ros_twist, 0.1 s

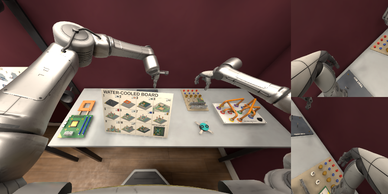R 703 -434 963, -4 -8 -100, 94 34 -6, 69, tips 12 8 134, 26 94 135, 7 94 135, -11 44 71. L 719 -89 981, 0 -5 -100, -97 22 -1, 46, tips 12 -8 133, 16 -94 134, 7 -47 80, -11 -44 71. Base. Camera 137 -4 1452, 68 0 -74, -1 -100 0

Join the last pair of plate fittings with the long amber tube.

finished: true
